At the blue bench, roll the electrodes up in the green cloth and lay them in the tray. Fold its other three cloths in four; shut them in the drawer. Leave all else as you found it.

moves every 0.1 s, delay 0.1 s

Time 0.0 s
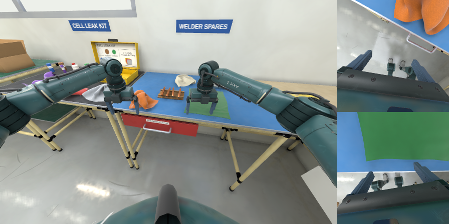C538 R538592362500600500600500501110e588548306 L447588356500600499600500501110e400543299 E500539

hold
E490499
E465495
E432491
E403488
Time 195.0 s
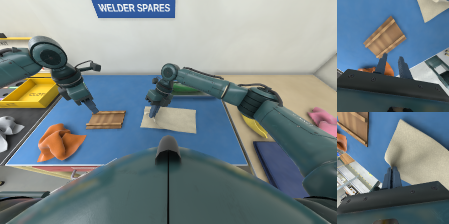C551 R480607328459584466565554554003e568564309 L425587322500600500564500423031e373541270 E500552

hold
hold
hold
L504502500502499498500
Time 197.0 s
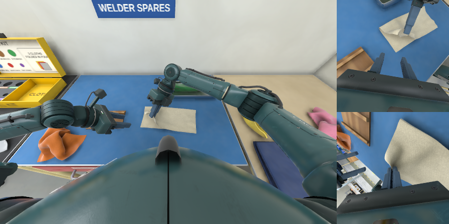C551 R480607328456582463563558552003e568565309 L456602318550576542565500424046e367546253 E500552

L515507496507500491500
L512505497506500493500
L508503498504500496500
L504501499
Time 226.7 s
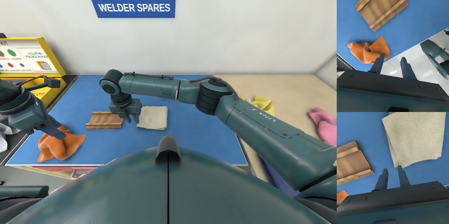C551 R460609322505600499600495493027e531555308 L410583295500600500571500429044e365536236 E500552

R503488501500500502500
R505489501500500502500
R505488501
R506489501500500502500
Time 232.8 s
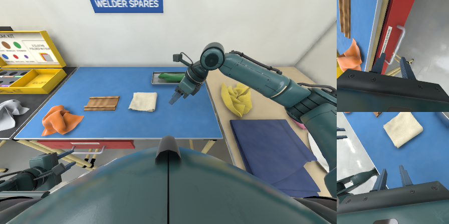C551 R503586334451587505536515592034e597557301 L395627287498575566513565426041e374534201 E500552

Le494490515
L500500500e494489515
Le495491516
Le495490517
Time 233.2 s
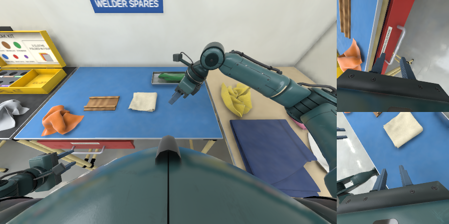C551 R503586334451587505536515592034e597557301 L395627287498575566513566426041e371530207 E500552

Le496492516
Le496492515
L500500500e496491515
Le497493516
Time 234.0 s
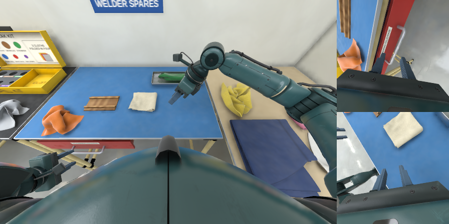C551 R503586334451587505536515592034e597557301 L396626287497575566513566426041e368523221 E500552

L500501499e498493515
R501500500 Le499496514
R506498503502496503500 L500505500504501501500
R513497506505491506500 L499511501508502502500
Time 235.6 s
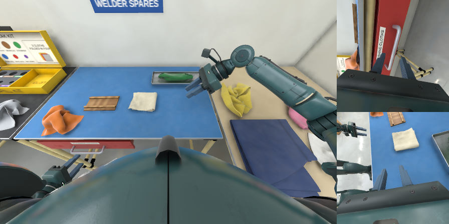C551 R519582341429571500500500600034e609562289 L396638288500549587500587451041e365543237 E500552

L500500500499500500497
L500503503499500500497
L500505507
L500508511
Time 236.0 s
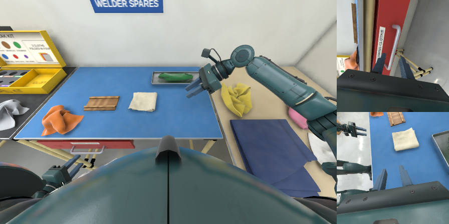C551 R519582341429571500500500600034e609562289 L395639288500550586500586450038e365543237 E500552

L500510514
L500511516
L499511516500499500497
L500510515
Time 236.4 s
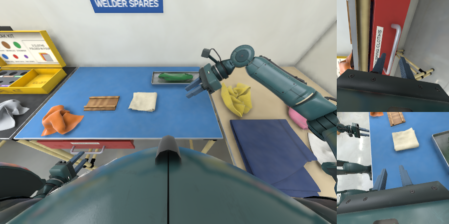C551 R519582341429571500500500600034e609562289 L395643294500550586500586450038e366547239 E500552

L500508513
L500505510
L500504507
hold
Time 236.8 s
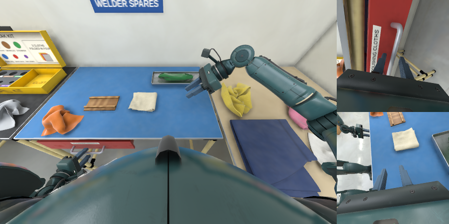C551 R519582341429571500500500600034e609562289 L395646300500550587500587450035e367550242 E500552

L500501501
L500500500500500500485
hold
hold
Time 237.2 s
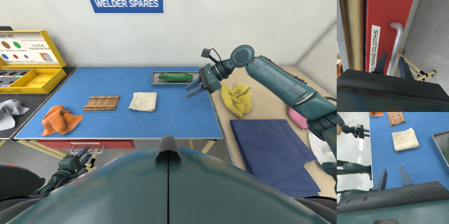C551 R519582341429571500500500600034e609562289 L395647301500550587501587450029e367551242 E500552

hold
L500500500500500500480
hold
hold
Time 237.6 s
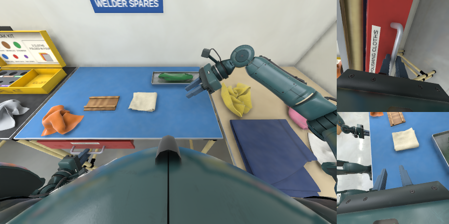C551 R519582341429571500500500600034e609562289 L395647301500550587501587450012e367551242 E500552

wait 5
L500501497
L500501495
L500501494
L500501492
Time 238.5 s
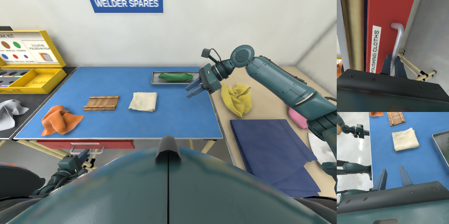C551 R519582341429571500500500600034e609562289 L395647300500550587501587450012e367551242 E500552

L500501491
L500501490
hold
hold
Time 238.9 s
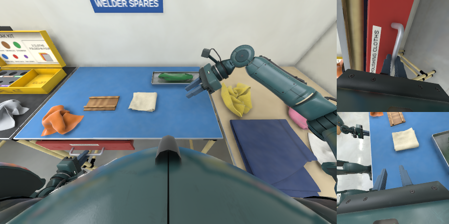C551 R519582341429571500500500600034e609562289 L395647299500549587501587451012e367551242 E500552

hold
L500501492
L500501486
L500501479
L500501475
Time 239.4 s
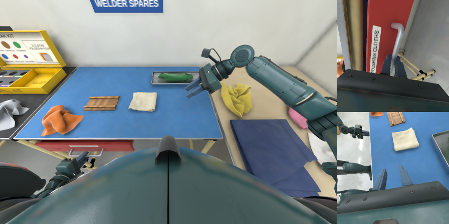C551 R519582341429571500500500600034e609562289 L395647295500549587500587451012e367551241 E500552

L500501473
L500501473
L500501474
L500501474
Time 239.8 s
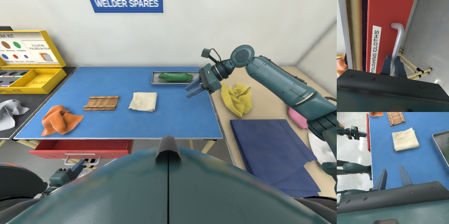C551 R519582341429571500500500600034e609562289 L395647286500549587500587451012e366550239 E500552

L500501474
L500501474
L500502475
L500502475
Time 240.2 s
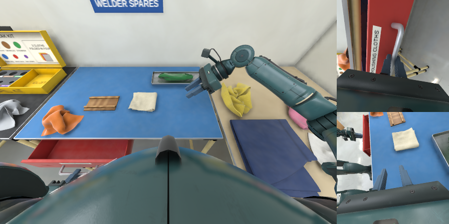C551 R519582341429571500500500600034e609562289 L396646276500549587500587451012e367551238 E500552

L499502474
L499502474
L499502474
L499502474
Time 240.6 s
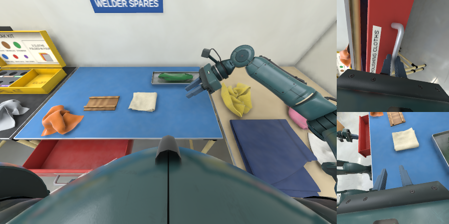C551 R519582341429571500500500600034e609562289 L396646266500549587500587451012e367553237 E500552

L499502474
L499502475
L499502477
L499502473e502508500
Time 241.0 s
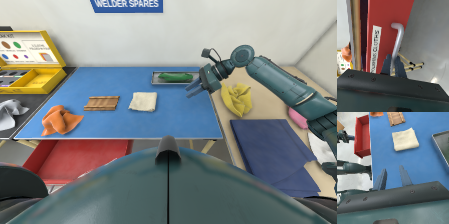C551 R519582341429571500500500600034e609562289 L396646257500548588500588452012e368556236 E500552

L499503469
L500505469
hold
L500507474
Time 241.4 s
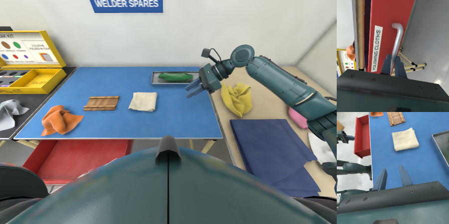C551 R519582341429571500500500600034e609562289 L395645255499544590500590456012e368558237 E500552

hold
hold
hold
L499500500
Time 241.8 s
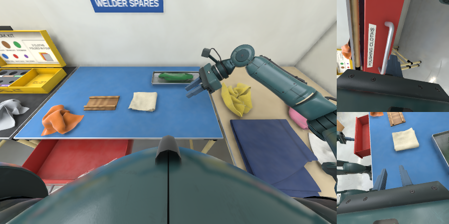C551 R519582341429571500500500600034e609562289 L396647248500550587500587450000e369559236 E500552

hold
L500499500500500500510
L500493500500500500508
L498485500500500500513
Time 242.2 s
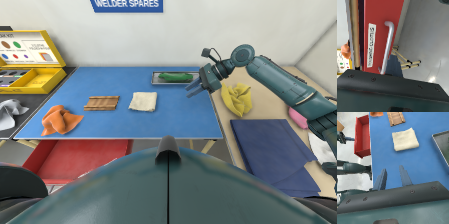C551 R519582341429571500500500600034e609562289 L396646248500550587500587450003e368559236 E500552

L497476501
L497470501500501500518
L498468502498501500500
L499469505496500500506
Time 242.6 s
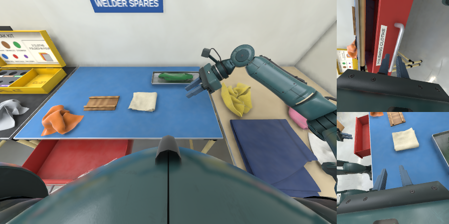C551 R519582341429571500500500600034e609562289 L395637248500550586500586450024e366549235 E500552

L500470509494500500500
L500472513492500500504
L500475515492500500500
L500479516494500500500
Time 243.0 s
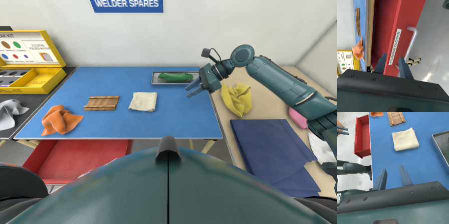C551 R519582341429571500500500600034e609562289 L394623253499559581500581441034e367522232 E500552

L500485513496501499500
L500489509497501499500
L500494505498500500500
L500499502499500500503
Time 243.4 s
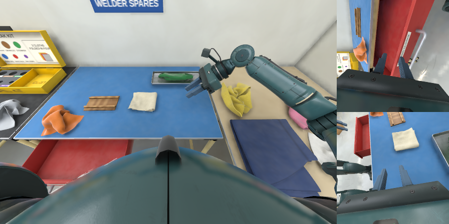C551 R519582341429571500500500600034e609562289 L394617257500564577500577436034e369513231 E500552

hold
L499500500
hold
hold
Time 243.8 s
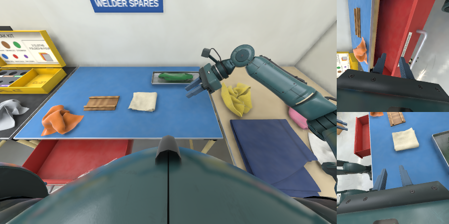C551 R519582341429571500500500600034e609562289 L394617258500565576500576435037e369512231 E500552

hold
hold
hold
L501501500
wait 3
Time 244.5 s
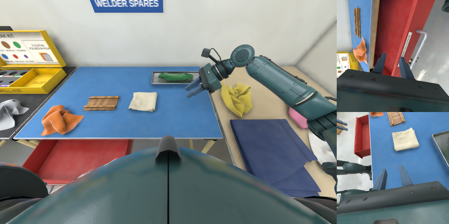C551 R519582341429571500500500600034e609562289 L394617258500565576500576435037e369512231 E500552

L498505497502500500500
L495511494504500500500
L492519491507500500500
L490523490508500500500
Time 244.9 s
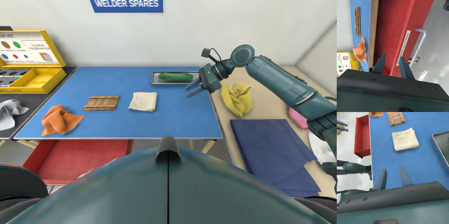C551 R519582341429571500500500600034e609562289 L393620256500561579500579439037e368516232 E500552

L490523490508500500500
L491521490507499500500
L494516492505499500500
L496511495503500501500
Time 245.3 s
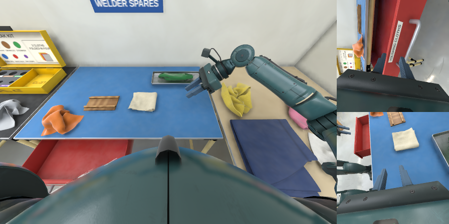C551 R519582341429571500500500600034e609562289 L389629252500552586501586448037e365534233 E500552

L498505498
L499502499
hold
hold
L503504497
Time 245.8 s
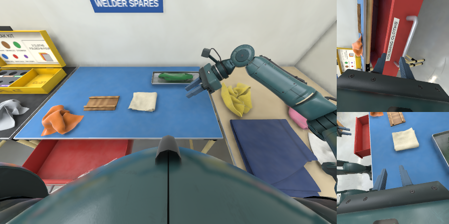C551 R519582341429571500500500600034e609562289 L388631251500550586500586450037e365539234 E500552

L506509495500500500497
L509515494
L511518494
L510518496
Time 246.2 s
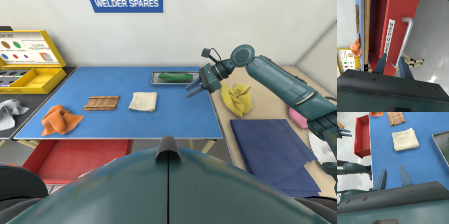C551 R519582341429571500500500600034e609562289 L390635249500550586500586450034e366545234 E500552

L508517499
L505516505
L503514511500500500497
L502511516
